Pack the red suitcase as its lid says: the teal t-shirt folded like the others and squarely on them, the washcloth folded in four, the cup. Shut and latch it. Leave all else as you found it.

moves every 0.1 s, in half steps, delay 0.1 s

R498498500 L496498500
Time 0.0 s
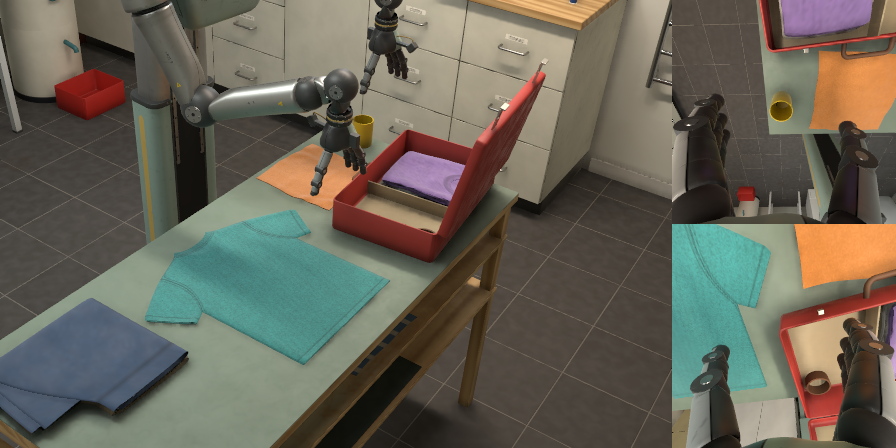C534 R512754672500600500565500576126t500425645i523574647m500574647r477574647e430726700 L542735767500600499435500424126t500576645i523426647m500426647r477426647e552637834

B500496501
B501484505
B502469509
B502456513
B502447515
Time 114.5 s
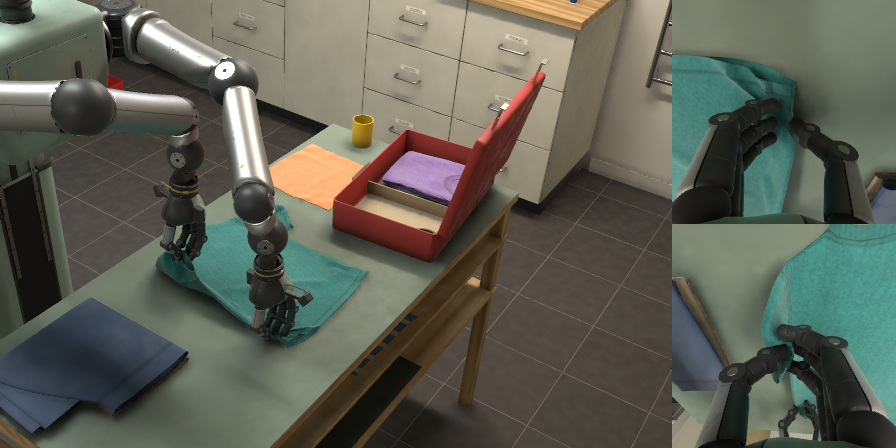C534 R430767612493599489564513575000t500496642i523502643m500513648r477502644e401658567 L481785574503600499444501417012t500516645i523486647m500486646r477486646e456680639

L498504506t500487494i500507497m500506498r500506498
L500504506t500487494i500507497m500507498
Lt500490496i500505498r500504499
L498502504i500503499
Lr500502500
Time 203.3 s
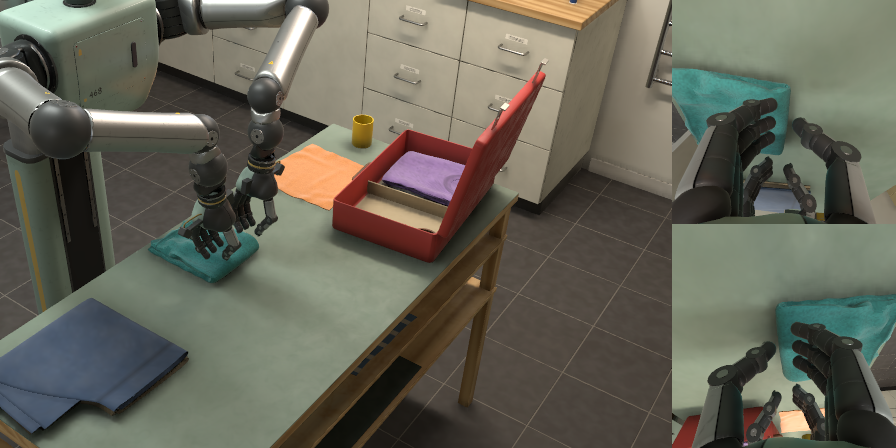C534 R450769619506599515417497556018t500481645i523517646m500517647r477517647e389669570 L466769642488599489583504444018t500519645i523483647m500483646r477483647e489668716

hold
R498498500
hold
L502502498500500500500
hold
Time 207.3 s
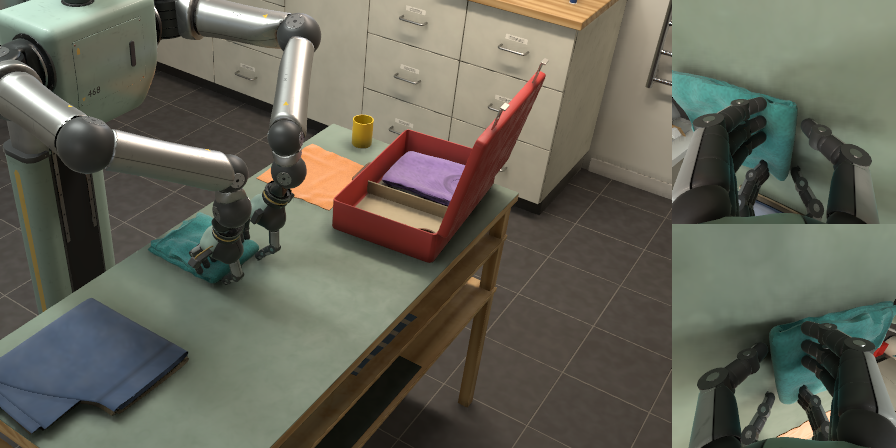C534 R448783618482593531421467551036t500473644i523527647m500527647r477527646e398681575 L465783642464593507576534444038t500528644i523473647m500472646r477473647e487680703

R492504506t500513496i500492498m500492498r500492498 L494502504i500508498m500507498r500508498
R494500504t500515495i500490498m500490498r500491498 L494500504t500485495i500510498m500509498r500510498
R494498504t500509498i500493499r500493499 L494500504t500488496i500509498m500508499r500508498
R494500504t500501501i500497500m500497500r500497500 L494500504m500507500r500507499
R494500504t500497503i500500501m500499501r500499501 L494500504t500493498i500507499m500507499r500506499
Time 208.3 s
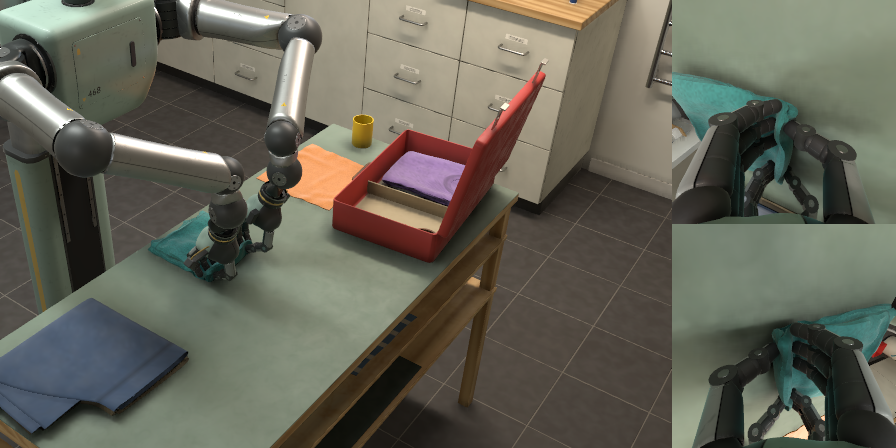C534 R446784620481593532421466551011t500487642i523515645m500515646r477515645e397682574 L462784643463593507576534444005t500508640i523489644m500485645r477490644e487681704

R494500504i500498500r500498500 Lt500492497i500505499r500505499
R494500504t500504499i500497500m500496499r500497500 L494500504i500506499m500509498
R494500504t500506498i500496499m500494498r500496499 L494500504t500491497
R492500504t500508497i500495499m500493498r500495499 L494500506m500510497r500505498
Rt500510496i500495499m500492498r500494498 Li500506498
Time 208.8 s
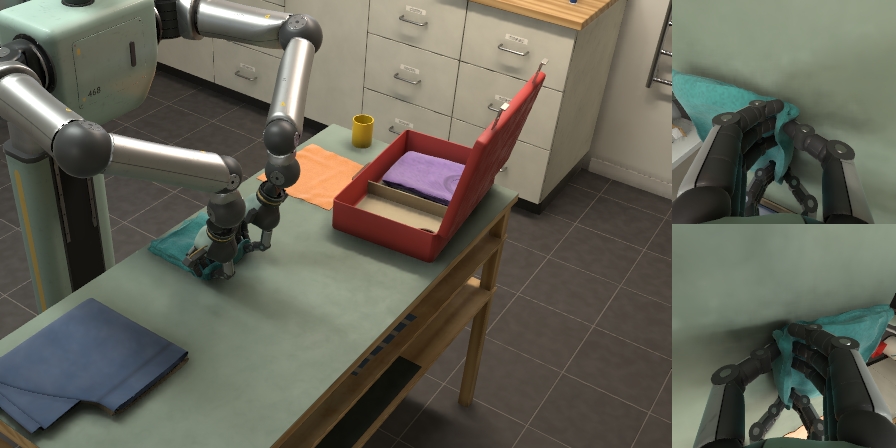C534 R445784620481593532421466551007t500489642i523512645m500514646r477512645e396682574 L461784644463593507576534444004t500507641i523491645m500486646r477491645e487681705

R496502502t500511495i500494498m500492497r500494498 L496502502t500490495r500506498
Rt500512495i500494498m500490497r500493498 Li500506498m500511496
L498500502
R498500500
Rt500512495r500493498
Ri500495498
Rt500512494m500489496
Ri500494498r500493497
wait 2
R498494502 L498494502
R498486502 L498486502
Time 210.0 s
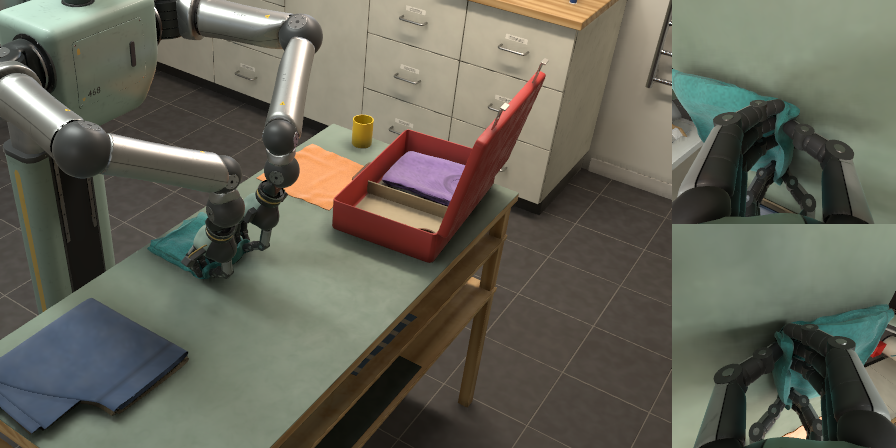C534 R444784621481593532421466551005t500491642i523509644m500514646r477510645e396682574 L461784644463593507576534444004t500507641i523491645m500486646r477492645e487681705

R498478502498500498500 L498478502498500498500i500506498
R498472502t500507497i500498500m500492498r500496499 L496474502496500496500
R498468502496502496500t500502500i500501501m500494499r500499500 L496468502496498496500
R496466502496502494500 L496464502498498496500e500474506
R496462502496500494500t500504499i500499500r500498499 L496460502498500494500
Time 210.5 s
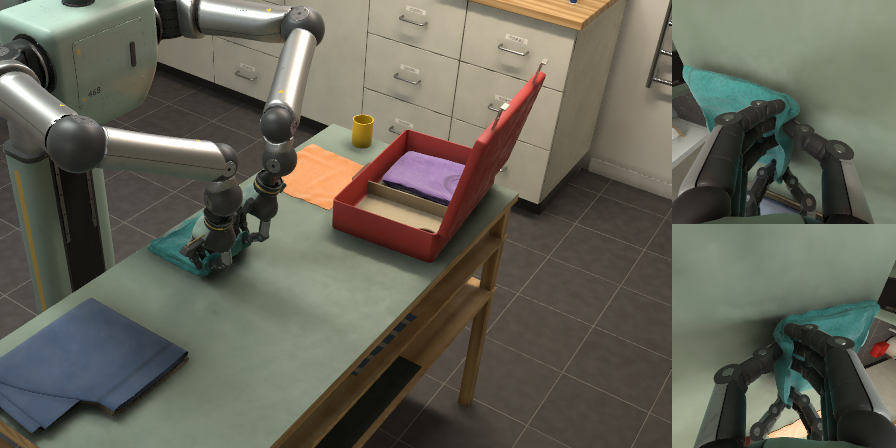C534 R444778621483594530420469552005t500490643i523509645m500513647r477510646e395679573 L460778644466594505577531444004t500507641i523492645m500486646r477492645e488677708

R496458502496500494500m500493498e492470498 L496458502496500494500
R496458504496500494500r500497499 L496458504494500494500
R494456504496500494500 L496456504494500492500
R494456504494502492500 L494458504496500492500
R494458504494502492500 L492458504496498492500
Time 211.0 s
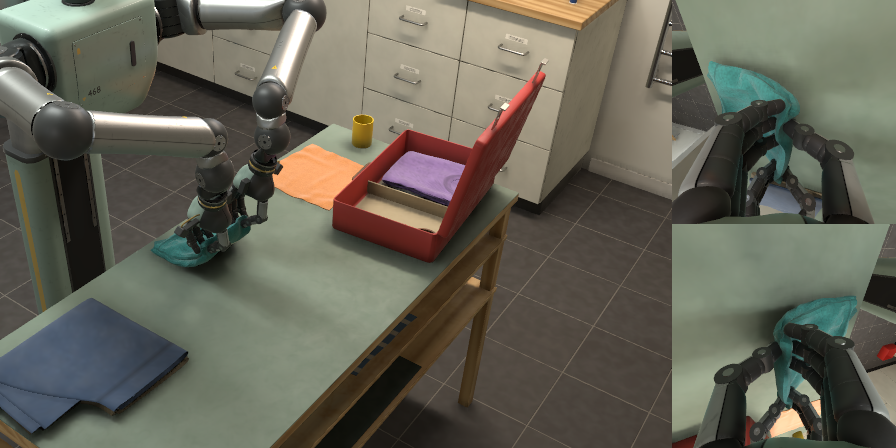C534 R443765622490596525419477554005t500490644i523509645m500513647r477509646e389670570 L460765645473596500579522443004t500507641i523492645m500486646r477492645e489668713

R494460504494500492500 L492460504494498492500
R492464504494500492500t500506498 L494464506494500492500
R494470504496500494500 L496468506496500494500
R494476502496500494500 L496474504496500494500
R496486502 L496486502
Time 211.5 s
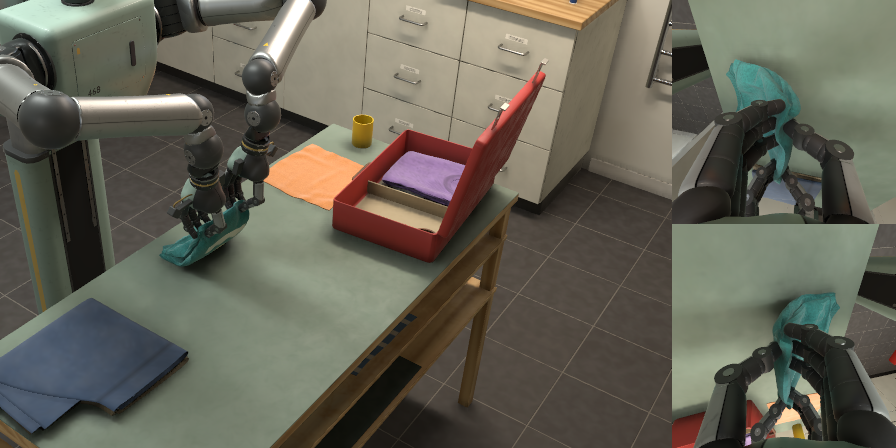C534 R442757622497598521418486555005t500490644i523509645m500513647r477509646e386664568 L458757646479598495581514443004t500507641i523492645m500486646r477492645e489663717

Ri500498499
hold
hold
hold
hold
R498492500 L498494502
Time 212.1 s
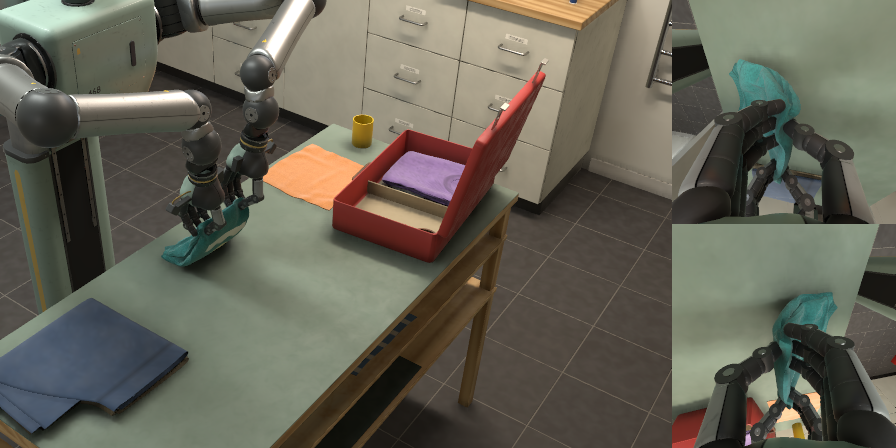C534 R442756622497598521418486555005t500490644i523509645m500513647r477509646e385664568 L458756646480598495581514443004t500507641i523492645m500486646r477492645e489662717

R498482500e502482502 L498484502e498482498
R498470500e502468502 L498470502e498468498
R498460502e502460502 L498460502e500460498
R498454502e502458502 L498452502e500458498
R498446500e500454502 L500446500e500454500
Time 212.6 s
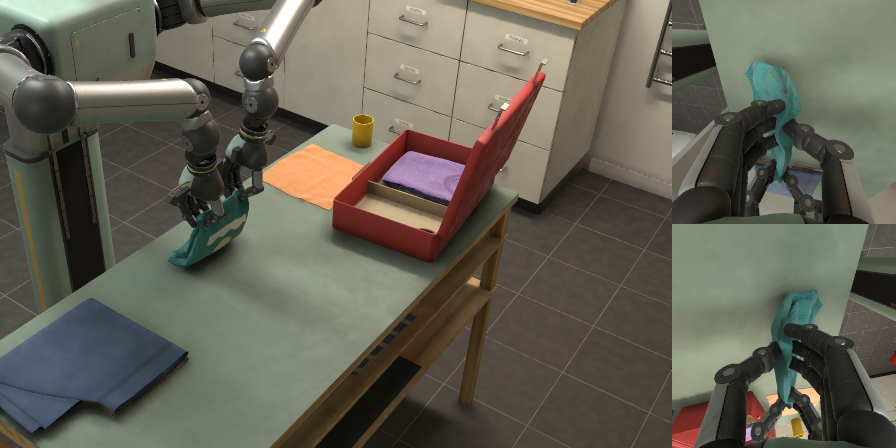C534 R442748622497598521418486555005t500490644i523509645m500513647r477509646e385655568 L458747646480598495581514443004t500507641i523492645m500486646r477492645e489654718

R498452500e500458500 L500452500e500458498
R498458502e502460500 L498458502e500460498
R498458502e504460502 L498458502e500460498
R498456500e502460502 L498456502e500460498
R498460502e502462500 L498460502e500462498
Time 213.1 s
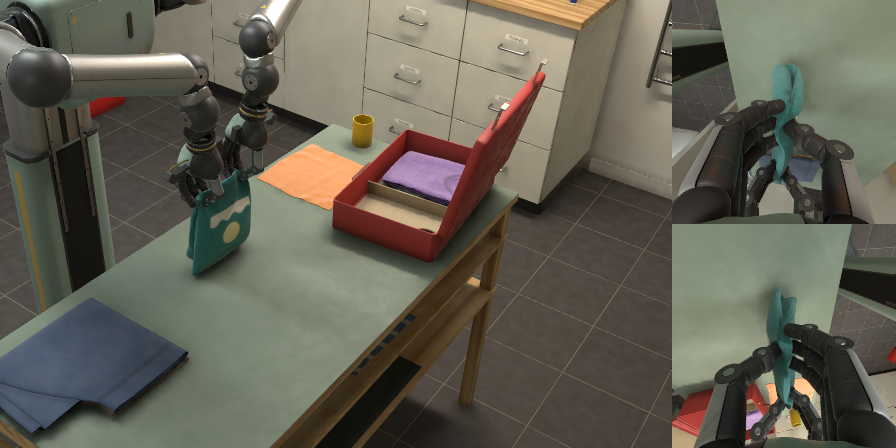C534 R442736622497598521418486555005t500490644i523509645m500513647r477509646e385646568 L458737646480598495581514443004t500507641i523492645m500486646r477492645e489644718

R498460502e502462500 L498458502e500462498
R498458502e502460502 L498458502e500460498
R498460500e502462500 L498460500e500462498
R498458500e502462500 L498458500e500462498
R498458500e502462500 L498458502e500462498
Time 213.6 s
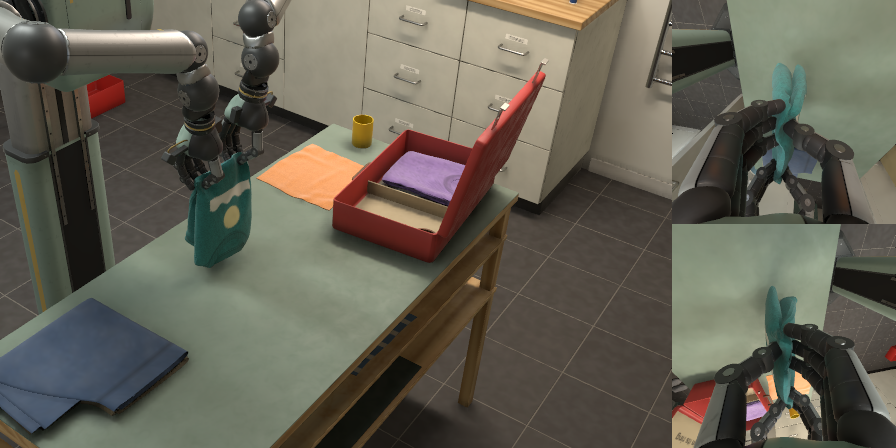C534 R442726622497598521418486555005t500490644i523509645m500513647r477509646e385635568 L458726646480598495581514443004t500507641i523492645m500486646r477492645e489633718

R498458502e502462502 L498458502e500462498
R498462502e502464502 L498462502e500464498
R498466502e502466500 L498466502e500466498
R498464502e502466500 L498464502e500466498
R498464502e504466500 L498464502e500466496
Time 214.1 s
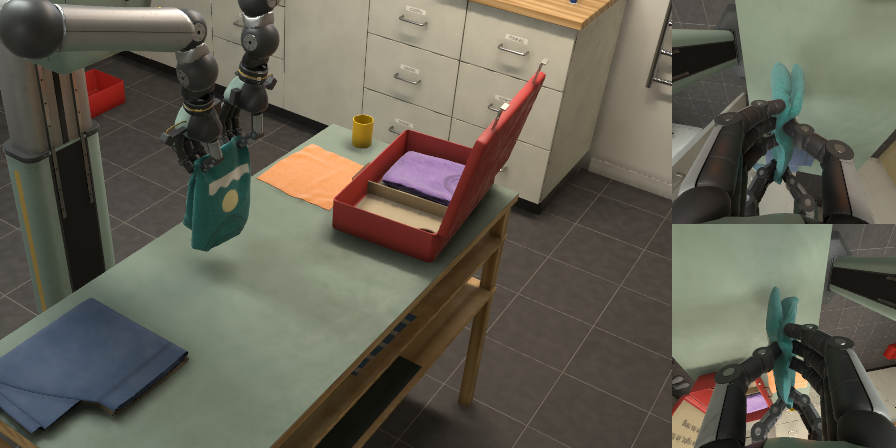C534 R442714622497598521418486555005t500490644i523509645m500513647r477509646e385623568 L458714646480598495581514443004t500507641i523492645m500486646r477492645e489621718

R498474500e504472500 L498474502e502472496
R498488500e504484500 L498488502e502486496
hold
hold
hold
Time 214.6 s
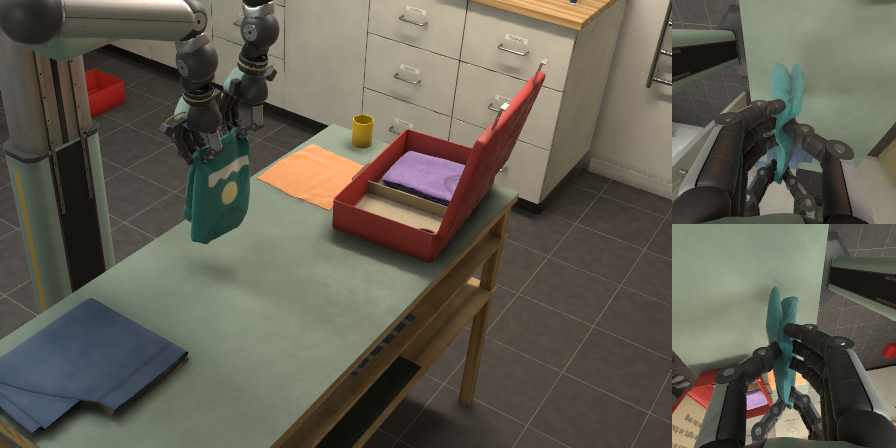C534 R442711622497598521418486555005t500490644i523509645m500513647r477509646e386619568 L458711646480598495581514443004t500507641i523492645m500486646r477492645e489617717

R496496502
hold
hold
hold
hold
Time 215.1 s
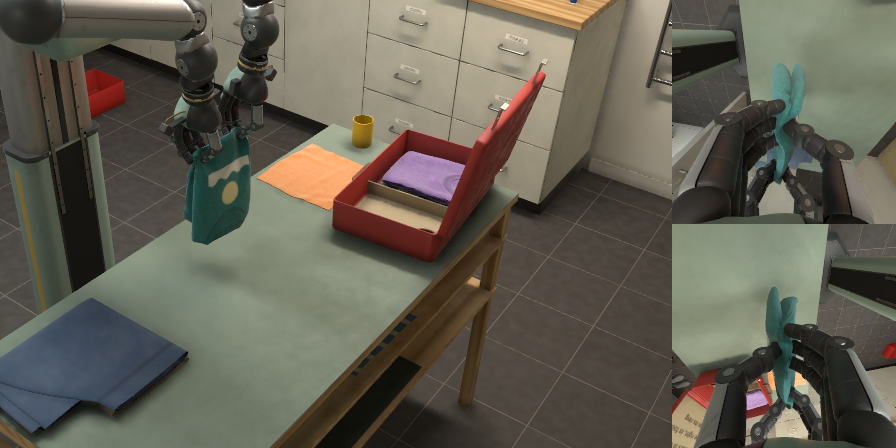C534 R442711622497598521418486555005t500490644i523509645m500513647r477509646e385619568 L458711646480598495581514443004t500507641i523492645m500486646r477492645e489617718

hold
hold
hold
hold
hold
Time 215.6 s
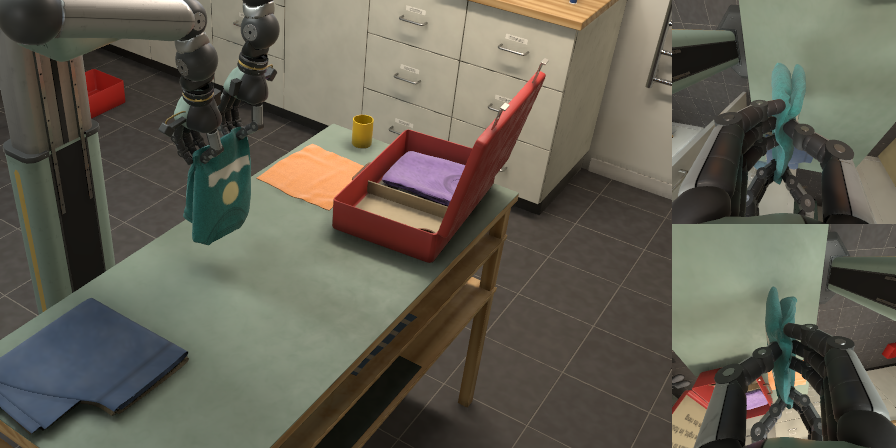C534 R442711622497598521418486555005t500490644i523509645m500513647r477509646e385619568 L458711646480598495581514443004t500507641i523492645m500486646r477492645e489617718

hold
hold
hold
hold
hold
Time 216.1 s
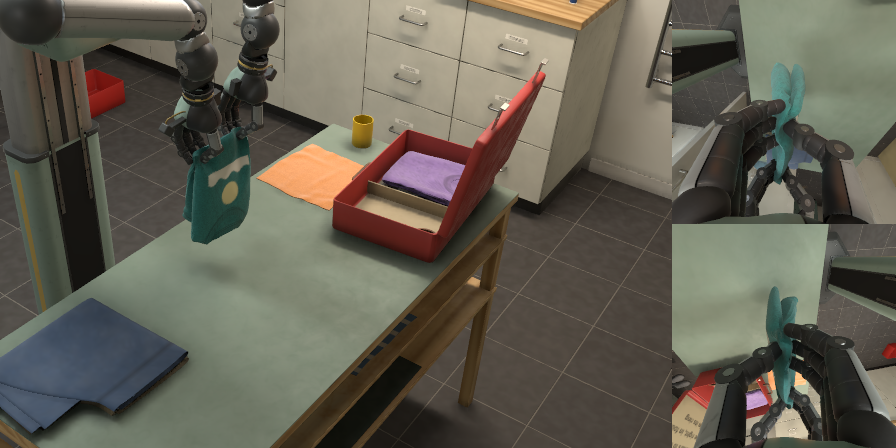C534 R442711622497598521418486555005t500490644i523509645m500513647r477509646e385619568 L458711646480598495581514443004t500507641i523492645m500486646r477492645e489617718

hold
hold
hold
hold
hold
hold
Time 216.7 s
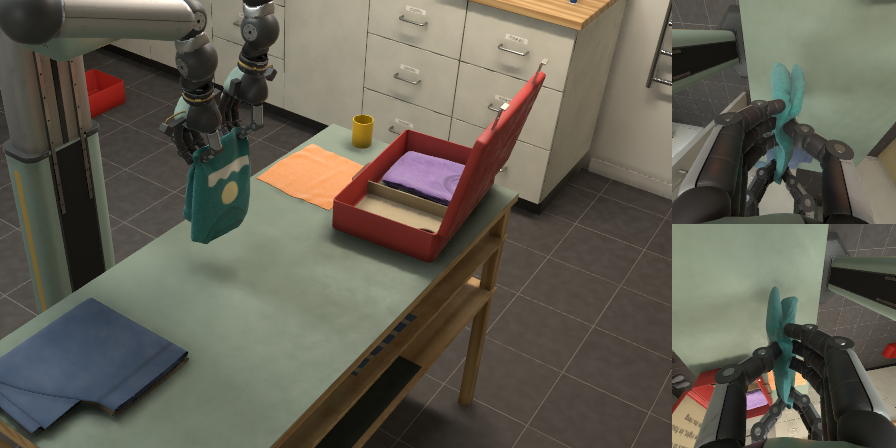C534 R442711622497598521418486555005t500490644i523509645m500513647r477509646e385618568 L458711646480598495581514443004t500507641i523492645m500486646r477492645e489617718

hold
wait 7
B500501500
B500506500
B501515500
B501524500
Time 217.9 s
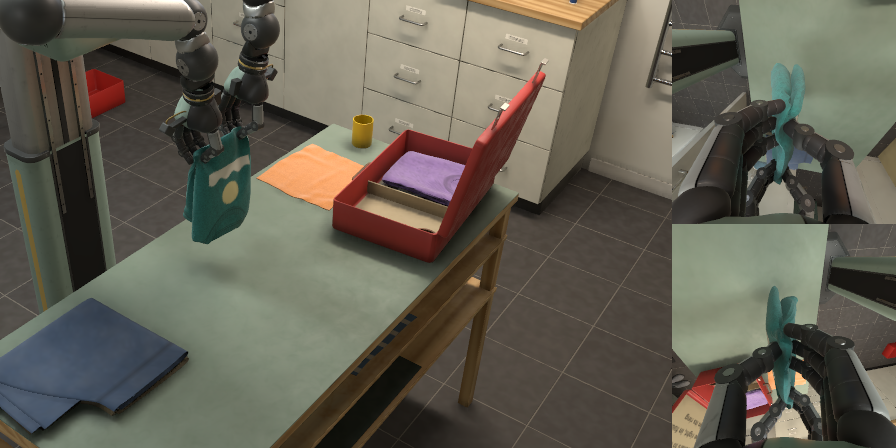C534 R443711624498598521418486555005t500490644i523509645m500513647r477509646e387618571 L459711647480598496581514443004t500507641i523492645m500486646r477492645e491617720

B501533500
B502541500
B503549500
B502554500
B502559499
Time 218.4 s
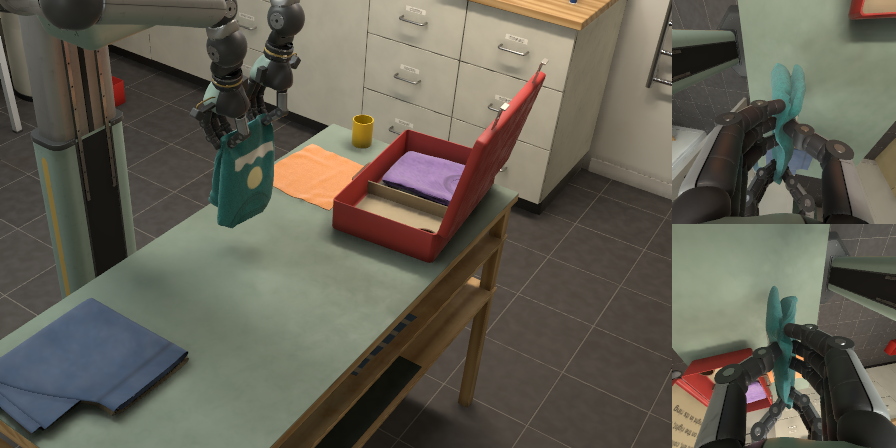C534 R458711643497598521418486555005t500490644i523509645m500513647r477509646e402618589 L474711667480598495581514443004t500507641i523492645m500486646r477492645e505617739

B503563499
B503566500
B503567500
B503567500
L500498502 B503566500
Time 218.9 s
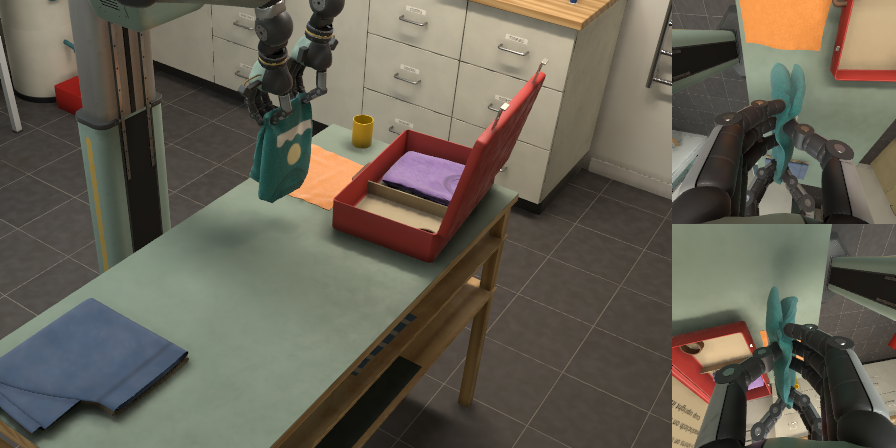C534 R477711668497598521418486555005t500490644i523509645m500513647r477509646e418619612 L493711692480598495581514442004t500507641i523492645m500486646r477492645e522617761

B503563500
B503560500
B502555500
B502548499
B502541499
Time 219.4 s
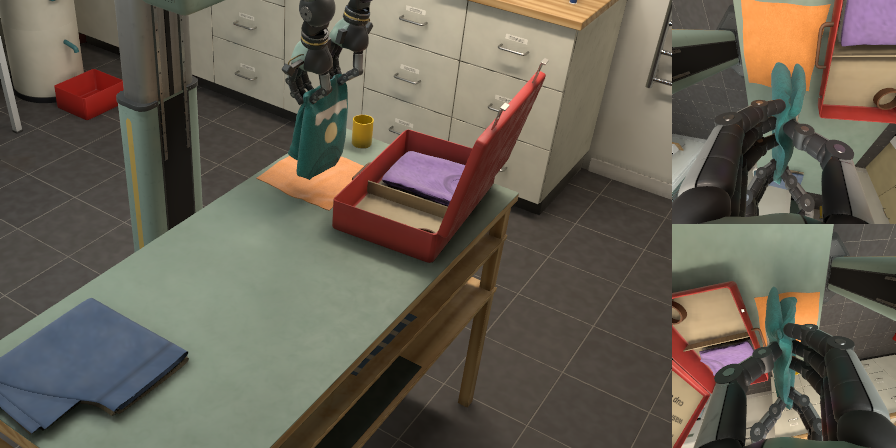C534 R498711695497598520418486555005t500490644i523509645m500513647r477509646e439618638 L514711718480598495581514442004t500507641i523492645m500486646r477492645e542617787

B501533500
B501524500
B501515500
hold
B500501500
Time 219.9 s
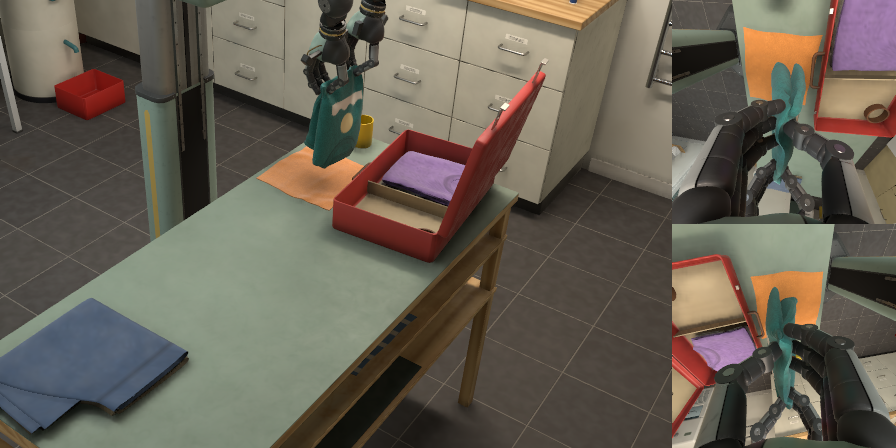C534 R506711706497598520418486555005t500490644i523509645m500513647r477509646e448618651 L522711729480598495580514442004t500507641i523492645m500486646r477492645e552617800

L494498498 B500501500
B500502500
B500503500
B500504500
B500506500
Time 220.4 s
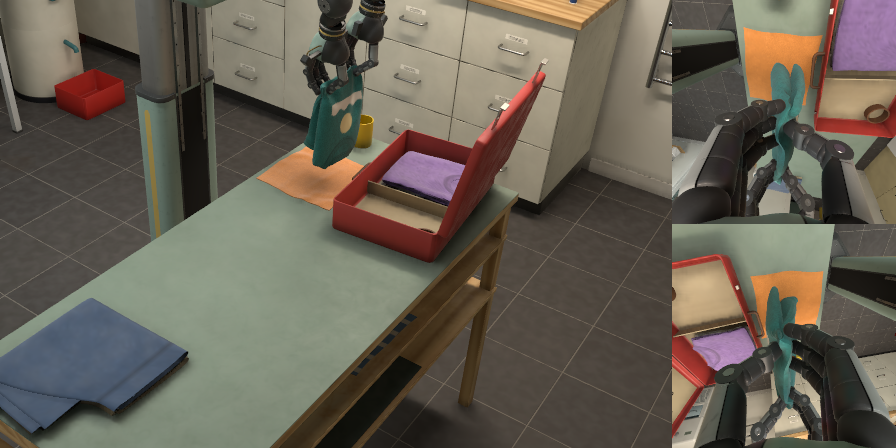C534 R506711706497598521418486555005t500490644i523509645m500513647r477509646e449618652 L522711729480598495580514442004t500507641i523492645m500486646r477492645e553617801

B500506500
B500506500
B500507500
B501508500
B501509500
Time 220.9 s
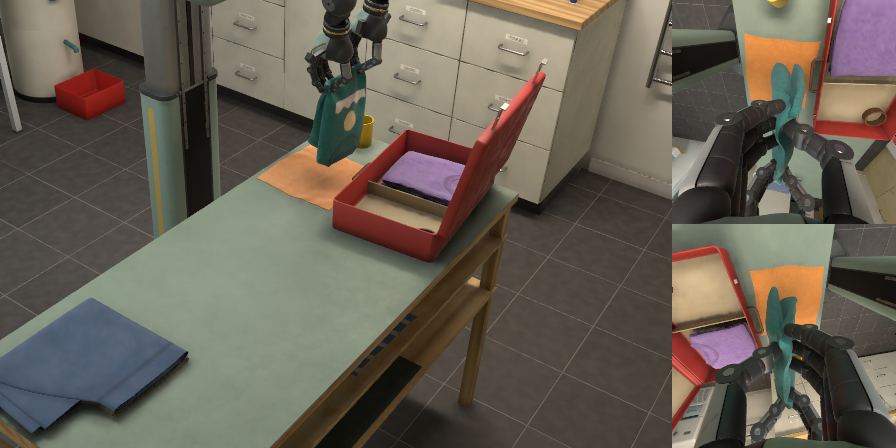C534 R508711709497598521418486555005t500490644i523509645m500513647r477509646e451618655 L524711732480598495581514442004t500507641i523492645m500486646r477492645e555617804

B500509500
B500510500
B501510500
B501510500
B500510500
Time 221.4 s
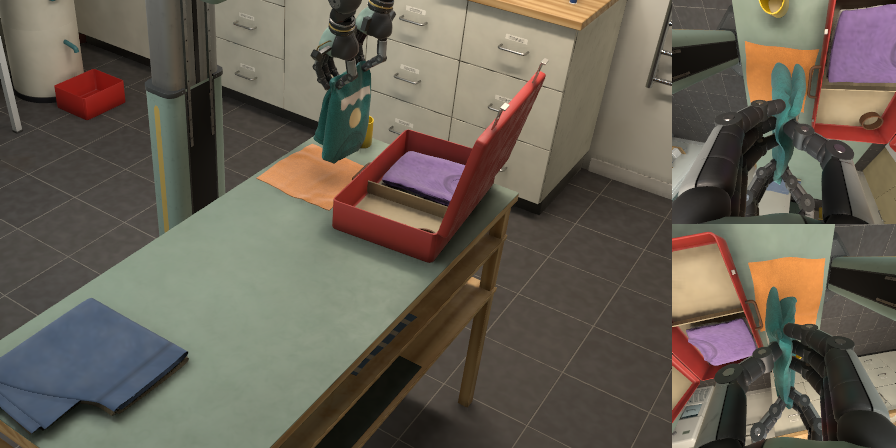C534 R511711713497598521418486555005t500490644i523509645m500513647r477509646e454618659 L527711736480598495580514442004t500507641i523492645m500486646r477492645e558617807

B500511500
B501511500
B501511500
B500511500
B500510500
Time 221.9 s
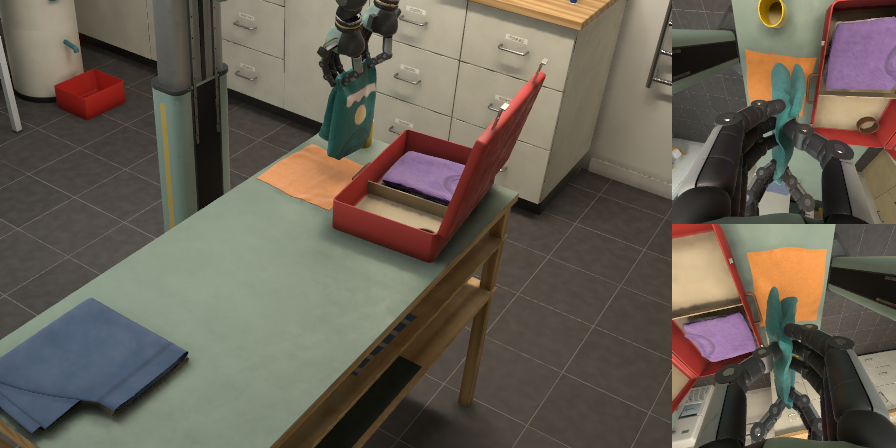C534 R515711718497598521418486555005t500490644i523509645m500513647r477509646e458618664 L532711741480598495581514442004t500507641i523492645m500486646r477492645e562617813

B501510500
B501510500
B500510500
B500509500
B500508500
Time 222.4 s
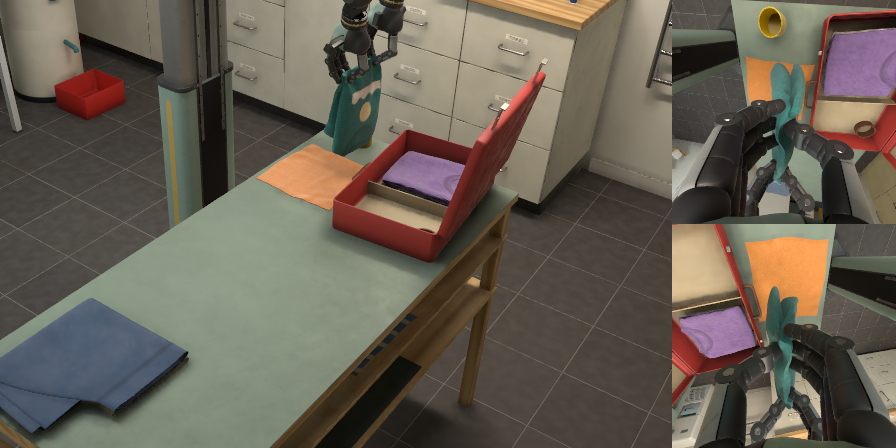C534 R519711722497598521418486555005t500490644i523509645m500513647r477509646e462618668 L535711746480598495581514442004t500507641i523492645m500486646r477492645e565617817

B500508500
B500507500
B501506499
B501505500
B500505500
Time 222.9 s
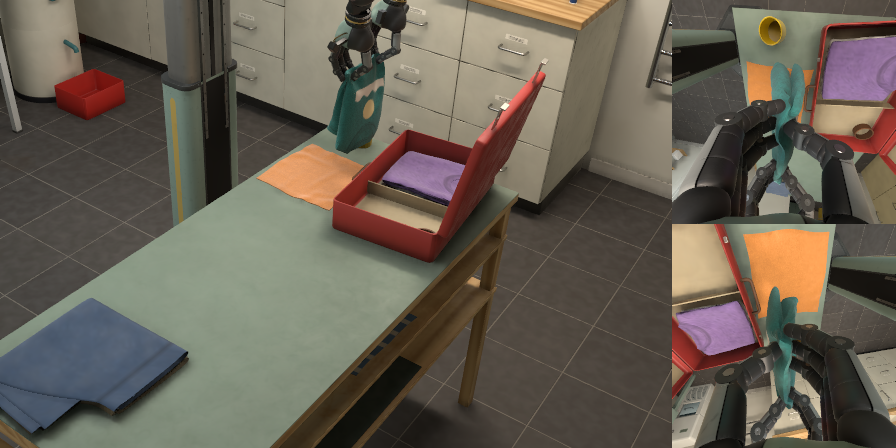C534 R521711725497598521418486555005t500490644i523509645m500513647r477509646e463618671 L537711748480598495580514442004t500507641i523492645m500486646r477492645e567617820

B500504500
B500503500
B500502500
R498498500
hold
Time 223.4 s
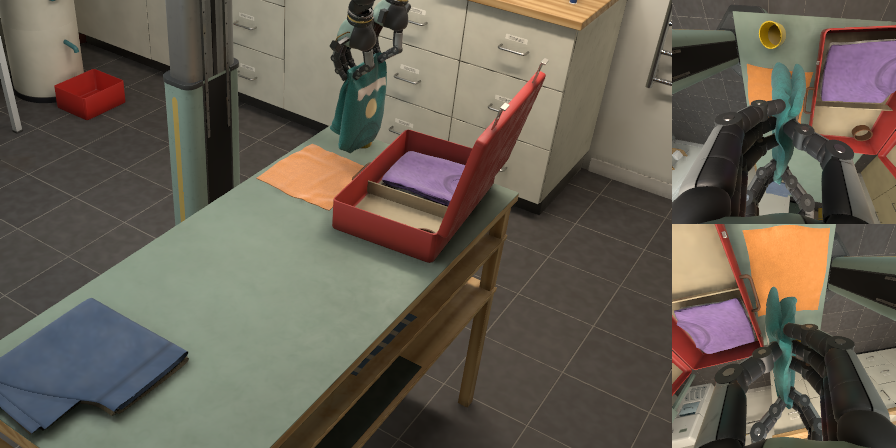C534 R522711726497598521418486555005t500490644i523509645m500513647r477509646e464618672 L538711750480598495580514442004t500507641i523492645m500486646r477492645e568617821

hold
hold
hold
hold
hold
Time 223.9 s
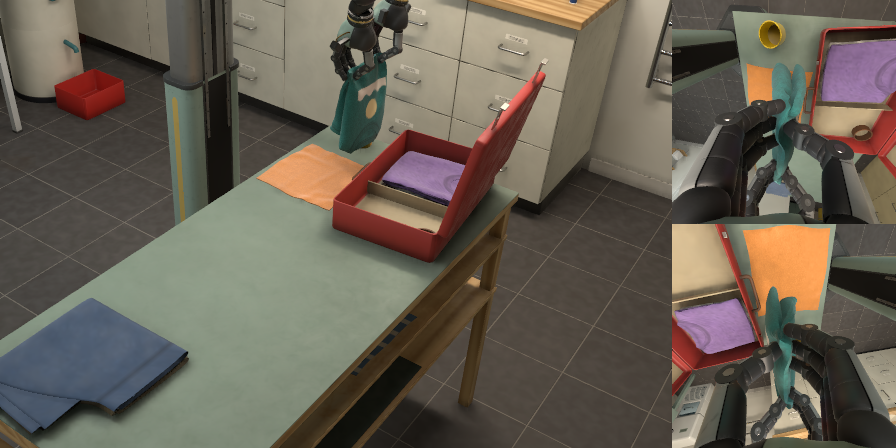C534 R522711726497598521418486555005t500490644i523509645m500513647r477509646e465618672 L538711749480598495580514442004t500507641i523492645m500486646r477492645e568617821

hold
hold
hold
hold
hold
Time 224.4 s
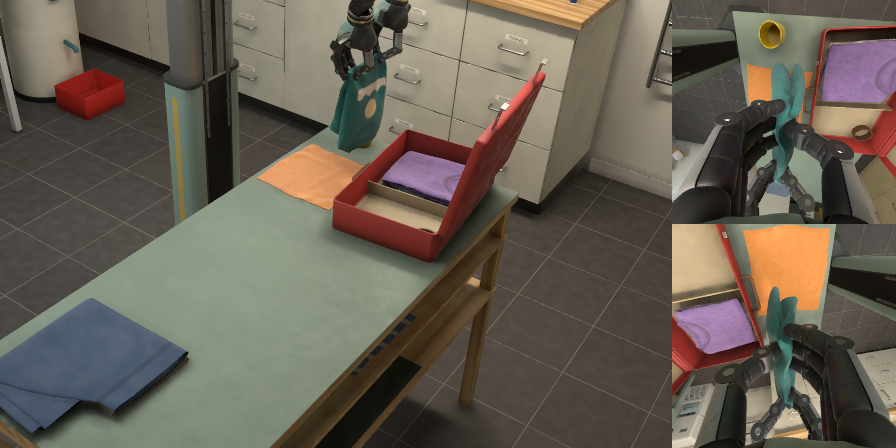C534 R522711726497598521418486555005t500490644i523509645m500513647r477509646e465618672 L538711749480598495580514442004t500507641i523492645m500486646r477492645e568617821

hold
hold
hold
hold
hold
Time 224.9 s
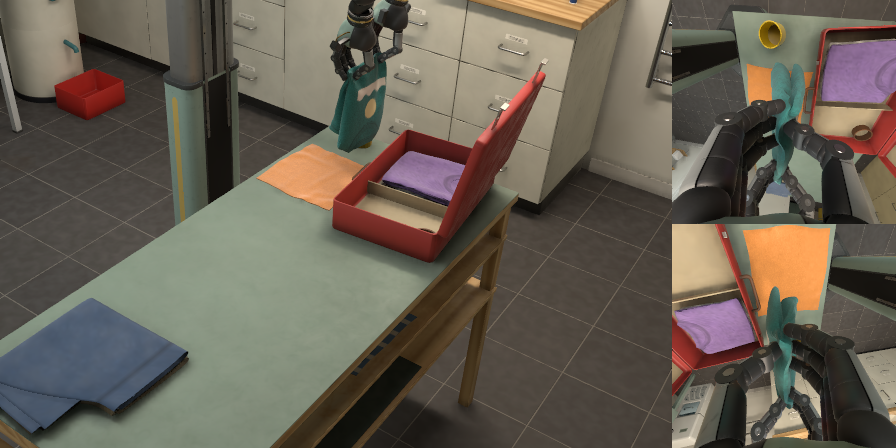C534 R522711726497598521418486555005t500490644i523509645m500513647r477509646e465618672 L538711749480598495580514442004t500507641i523492645m500486646r477492645e568617821

hold
hold
hold
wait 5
R504494500498500496500 L504494502498498496500
R512490500496500494500 L510490500496498494500
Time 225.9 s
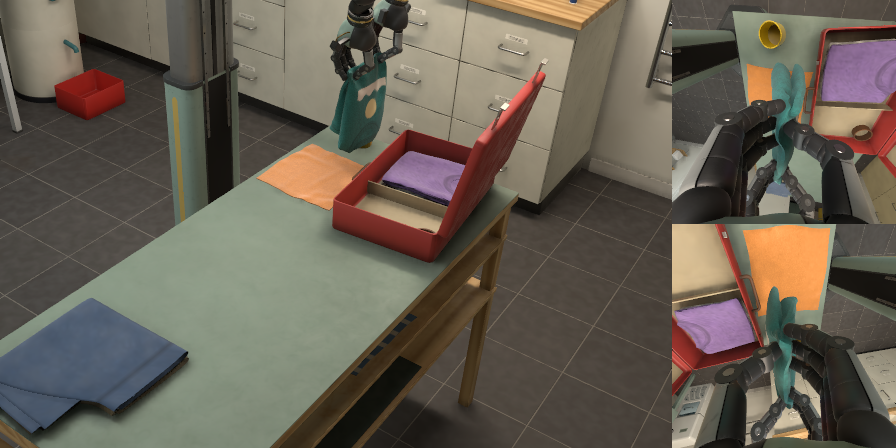C534 R522711726498598520418486555005t500490644i523509645m500513647r477509646e464618672 L538711749480598495581514442004t500507641i523492645m500486646r477492645e568617821

R516486500494498492500 L514486500494498492500
R520484498494498490500 L518484500494496490500
R524484496494498488500 L524482498492496488500
R528484494492500488500 L526482496492496486500
R532482494492500486500 L528484494490496484500
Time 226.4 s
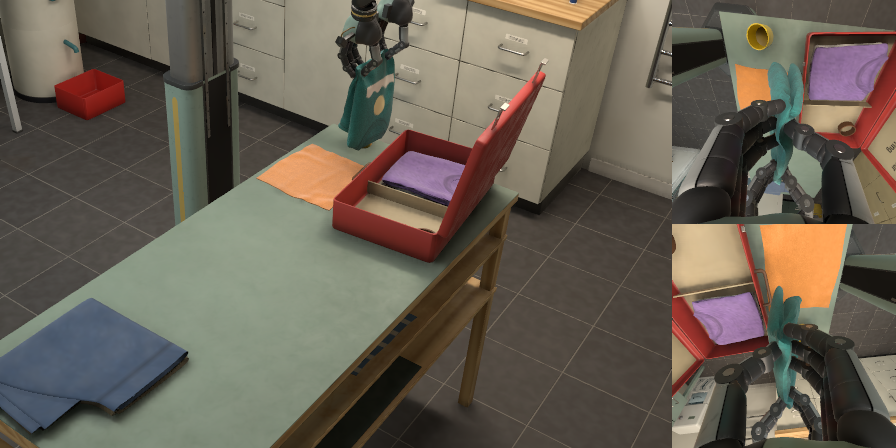C534 R528708725506599515416497555005t500490644i523509645m500513647r477509646e465616674 L544707749489599489583503444004t500508641i523492645m500486646r477492645e568614825

R534484492492498484500 L532484494490496484500t500489495
R538486490490498484500 L536486492490494484500
R540488488490498484500 L538488490490494484500
R544492486490498482500 L540490488490496482500r500506498
R546496482488500482500 L544494484488496482500
